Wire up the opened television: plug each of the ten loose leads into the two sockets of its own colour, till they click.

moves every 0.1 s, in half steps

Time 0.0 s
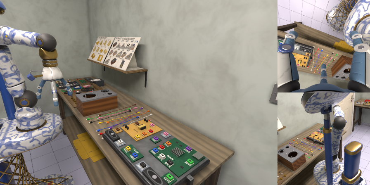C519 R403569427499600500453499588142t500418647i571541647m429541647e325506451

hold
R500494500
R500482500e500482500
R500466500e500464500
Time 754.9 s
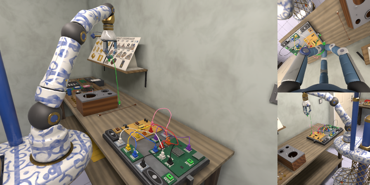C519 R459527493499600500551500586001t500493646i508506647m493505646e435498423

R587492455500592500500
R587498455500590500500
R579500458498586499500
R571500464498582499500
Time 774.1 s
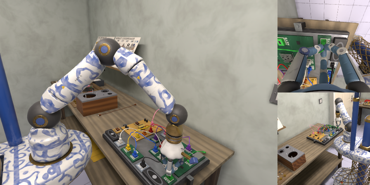C519 R535625374499600501402500482000t500491646i508504647m494503645e476512394

Rt500502500i499500499
Ri498500499
Rt500503500i497500499
Rt500504500i496500499
Rt500505500i494500499
R503526499i493499499m502498500
hold
R500528500
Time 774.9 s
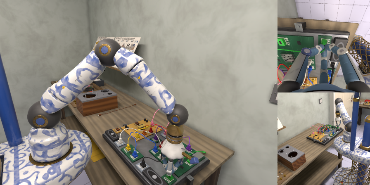C519 R536624374499600502402499482000t500493648i508506647m494504645e476512394

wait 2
R500520500t500496499i499498499m501498500
R500512500t500495499
R500504500t500495499
R502496501t500497498
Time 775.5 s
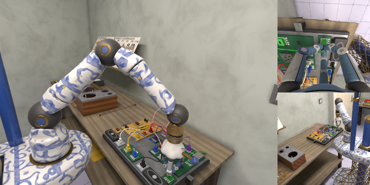C519 R536624374498600502402499482002t500488647i508505647m494503646e476512394

R502496501t500501499
Rt500503500
R500498500t500504501
hold
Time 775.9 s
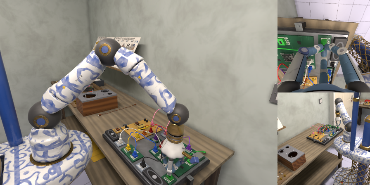C519 R536624374498600502402499482001t500491647i509505647m494503646e476512394

hold
hold
Rt500497500i505502500m496502500
hold
Ri505502500
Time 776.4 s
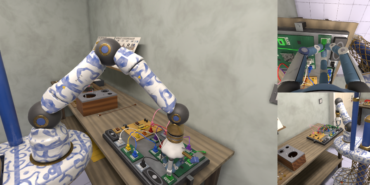C519 R536624374498600502402499482004t500490647i510506647m493504646e476512394

Ri505503500
Ri505503500
hold
Ri505503499
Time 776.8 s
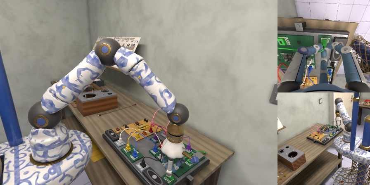C519 R536624374498600502402499482012t500488647i517509647m490506646e476512394

Ri504503499
Ri504503499
Ri506504500
Ri507504500
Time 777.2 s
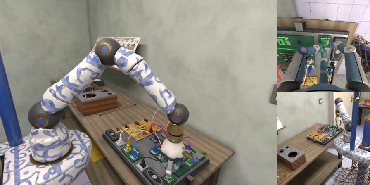C519 R536624374498600502402499482016t500488647i521513646m490506646e476512394

Ri506503501
R500500500500496500500i504502500
R502502507500478500500e499498491
R504504512500464500500
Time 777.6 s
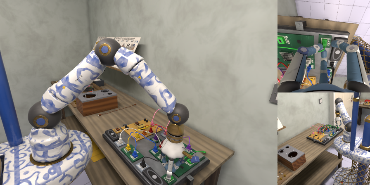C519 R536624375498600502403499475020t500488647i527516646m490506646e476512393

R504502508500474500500
R501500504500490500500
hold
R500500500
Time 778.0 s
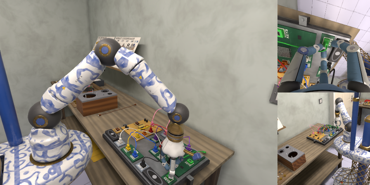C519 R536624376498600501407498464020t500488647i528516646m490506646e476512393

hold
hold
Rt500504500m504497499
hold
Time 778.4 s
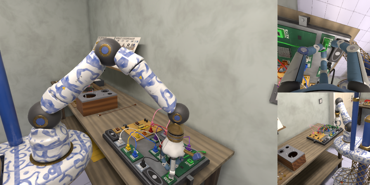C519 R536624376498600502407498464019t500489647i528516646m491505646e476512393

Rm504498499
hold
hold
hold
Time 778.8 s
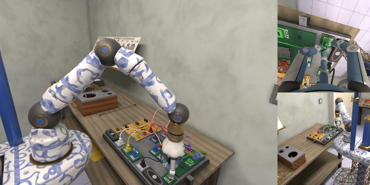C519 R536624376498600502407498464016t500491647i528516646m494504646e476512393

hold
hold
hold
R508494501
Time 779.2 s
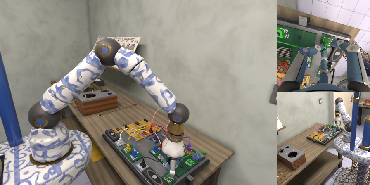C519 R536624376498600502407498464016t500491647i528516646m494504646e476512393

R518490502501500498500
R524488504503500492500
R528486504505498485500
R530484506512496472500
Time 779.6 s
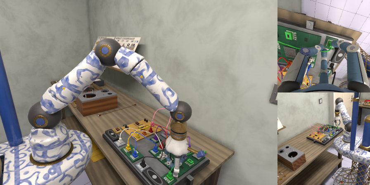C519 R541622377502600503407503464016t500492647i528516646m494505646e476512392

R535484510519494458500
R536484511523494449500
R538484512524494445500
R532488512520496452500
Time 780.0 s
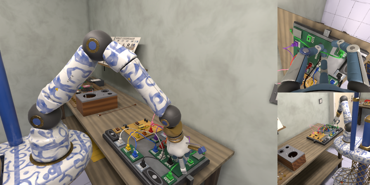C519 R550619380537591520417542463016t500492647i528516646m494505646e469506377

R524490509514498461500
R519496511514498467500
R517504511512498472500
R516498510511498474500
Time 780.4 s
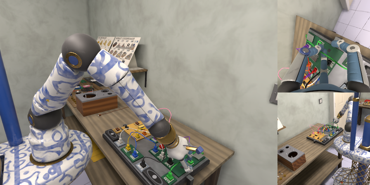C519 R555619384557577529430564467016t500492647i528516646m494505646e465511349

R521482506511498474500
R525476503508500477500
R522488510505500487500
R514496507
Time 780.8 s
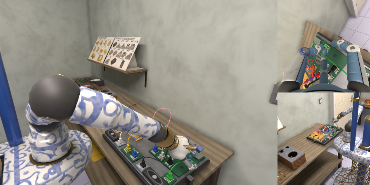C519 R560615386567567533440574470016t500492647i528516646m494505646e461530325

hold
hold
Ri499499500
Ri493496502
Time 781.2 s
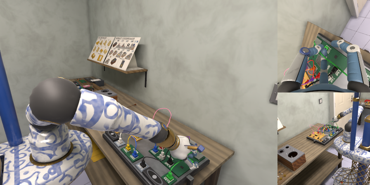C519 R560615386567566533441575470015t500492647i528516646m494505646e461531325

hold
Ri493496502
Ri493496501
Ri492496500
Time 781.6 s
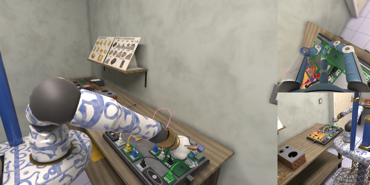C519 R560615386567566533441575470010t500492647i520511649m494505646e461531325

Ri491495499
Ri490494498
Ri492495498
hold
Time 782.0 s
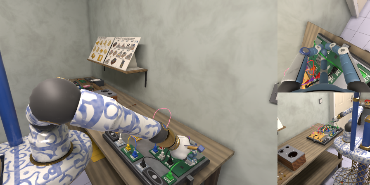C519 R560615386567566533441575470003t500492647i511506648m494505646e461531325

hold
Rt500491499i497498498
Rt500492498
Rt500490499
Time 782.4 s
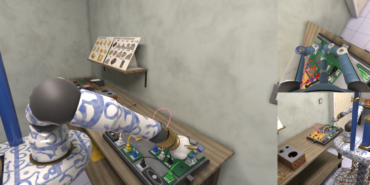C519 R560615386567566533441575470004t500485646i507503646m493504646e461531325

Rt500490501
Rt500492501
hold
hold
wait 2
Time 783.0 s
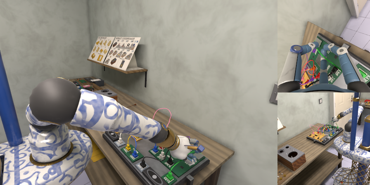C519 R560615386567566533441575470010t500476647i507503646m493504646e461531325

R502504505509498510500
R509502510517498519500e539402622
R522490510520500522500i498500499e550396667
R531476509523498523500
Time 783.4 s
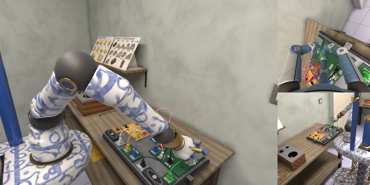C519 R563616388559569541433571478010t500476647i507503646m493504646e468516346

R529480513523496525500
R531486515518496521500
R533488520512498513500
R536486524507498505500
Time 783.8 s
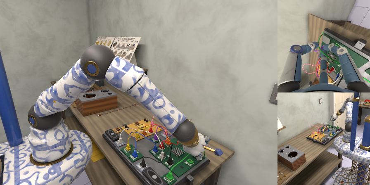C519 R569612391547571552423562485010t500476647i507503646m493504646e476516360

R538486524503498499500
R538486524501498496500
R538486524501500496500
R538484524501500496500
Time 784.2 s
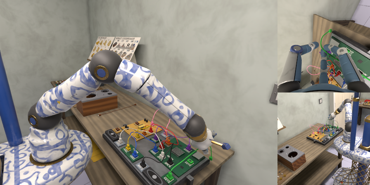C519 R578608397547569554424564485010t500476647i507504646m494504646e480520364

R538484524503498497500
R540484525503498497500
R538484524498500493500
R535484526493502485500
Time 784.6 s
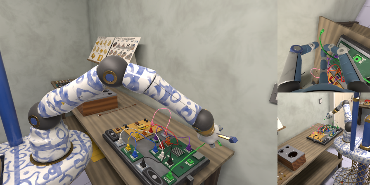C519 R586605402549568555426566484010t500476647i507504646m493504646e484524368

R532484524488502481500
R527488520484502479500
R523490519484500479500
R518490515483500481500
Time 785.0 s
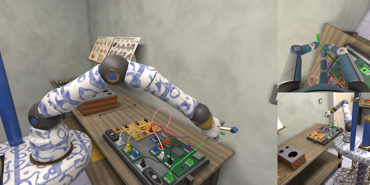C519 R593602407559565548437574477010t500476647i507504646m493504646e484523371

R512494509488502485500
R505498504495502492500
hold
hold
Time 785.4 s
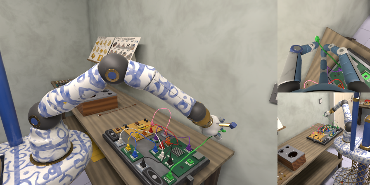C519 R595602408564563544442577473010t500476647i507504646m493504646e484522371

hold
hold
hold
Rt500507500
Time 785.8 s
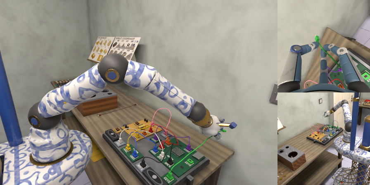C519 R595602408564563544442577473010t500476647i507504646m493504646e484522371

hold
hold
hold
hold
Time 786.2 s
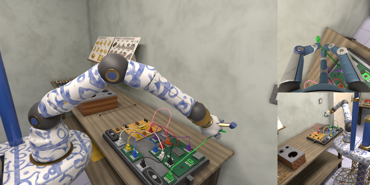C519 R595602408564563544442577473006t500482647i507504646m493504646e484522371

hold
hold
hold
hold
R510498508497502497500
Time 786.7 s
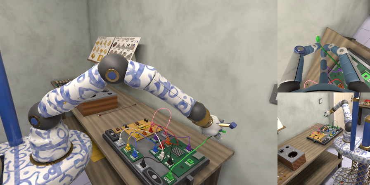C519 R595602408564563544442577473006t500482647i507504646m493504646e484522371

R522498516494504494500
R525500518492506493500
R522500515493506491500
R517498512496504494500
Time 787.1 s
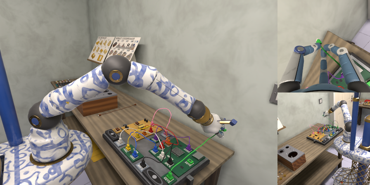C519 R599602412568562539445579471006t500483647i507504646m493504646e486524375

R514498507497504497500
R509500505
R501500503
R493500495
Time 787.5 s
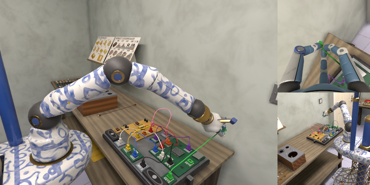C519 R601602413570561537446579471006t500483647i507504646m494504646e486525377

R486500491
hold
R497500497
hold
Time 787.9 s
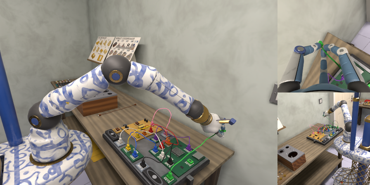C519 R600602411570561536446579471006t500483647i507504646m493504646e485524375

hold
Rt500505501
hold
Rt500505501
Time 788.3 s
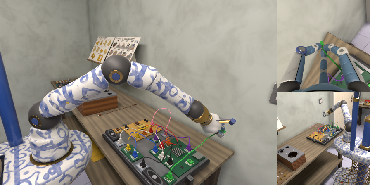C519 R600602411570561536446579471003t500486647i507504646m493504646e485524375

Rt500506499
hold
hold
hold
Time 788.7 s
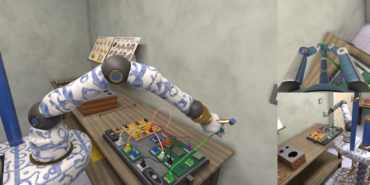C519 R600602411570561537446579471001t500489648i507504646m494504646e485524375

hold
hold
R488490491
R477482481499500504500
R468478476491498518500
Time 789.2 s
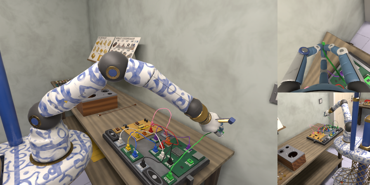C519 R596599408568564536444577470001t500489648i507504646m494504646e483521374

R465476474482496532500
R460470475473496545500
R456472469468496554500
R451478470464496559500
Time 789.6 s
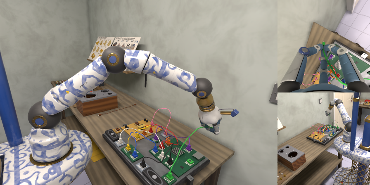C519 R587594402541588523424547455001t500489648i506504646m494504646e481518391

R450486473464496559500
R448494479467496556500
R446504485471496549500
R441524487481496534500
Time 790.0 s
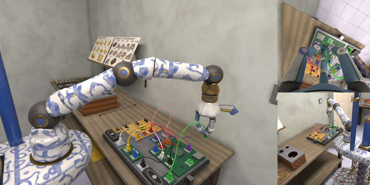C519 R575594397505600502416506447001t500489648i506504646m494504646e490532395

R438544490491498518500
R447554494
R465560496
R482558498
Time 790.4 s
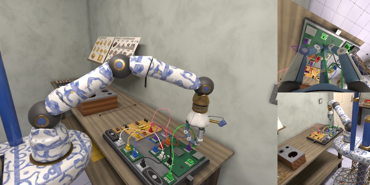C519 R564606395500600500416500446001t500489648i506504646m494504646e485525399

R489548500
R493538502
R496530501
R497516501
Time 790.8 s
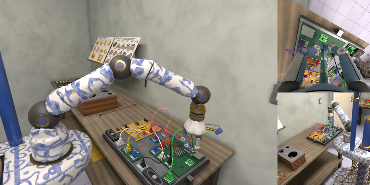C519 R563614395500600500416500446001t500489648i506504646m494504646e486526400

hold
R500500500
hold
R500500500498500499500
R499506504489500496500
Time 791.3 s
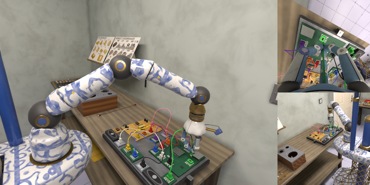C519 R563615395501600498416500446001t500489648i506504646m494504646e486527401

R500514511479500492500
R500518517467500490500
R498520516462500488500
R497518514470500489500
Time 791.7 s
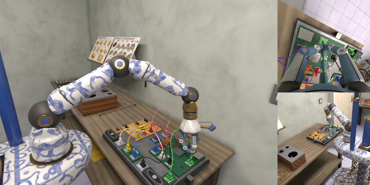C519 R563619398508597475416494447001t500489648i506504646m494504646e483528413

R499516508481500493500
R499514502
R497510501
hold
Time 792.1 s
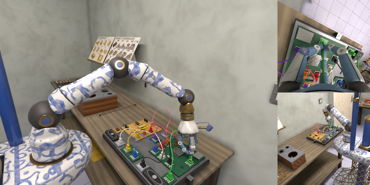C519 R563621398510595470415493447001t500489648i506504646m494504646e481530418

hold
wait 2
R498502499
hold
R498502499
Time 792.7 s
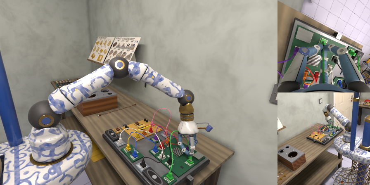C519 R562622398510595470415493447001t500489648i506504646m494504646e481530418

R498504499
hold
R499502502
hold
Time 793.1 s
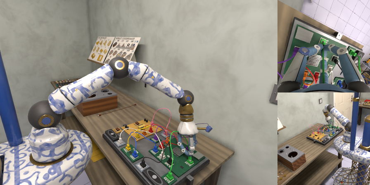C519 R562622398510595470415492447001t500489648i506504646m494504646e481530418

R499502502
R497502501500498500500
R497502501500484500500i498498499e494486494
R496502501500470500500
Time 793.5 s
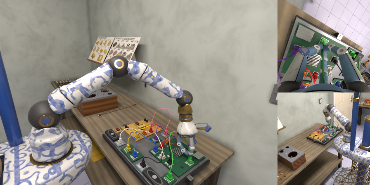C519 R562623399513595471420492440001t500489648i506504646m494504646e481529418

R494500500500464500500i497497499
R496500501500464500500i496496499
R498500499500472500500i495496498
R499500497500480500500i495496498
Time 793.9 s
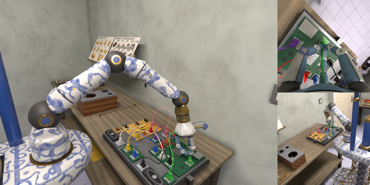C519 R561623399519595475436492423001t500489648i506503646m493504646e478524415

R498502499500488500500i495496497
R501504498502496501500i494496496
R504504495510502508500
R508504490520504516500i494497495
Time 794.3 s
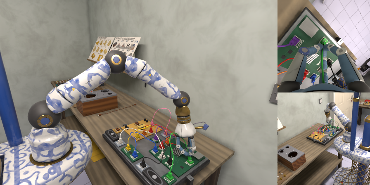C519 R561623398516597480439494421001t500489648i506503646m493503646e479523413

R509502488524506517500
R509502488525506518500i493497495
R507502488525506518500i493497495
R507504488525506518500
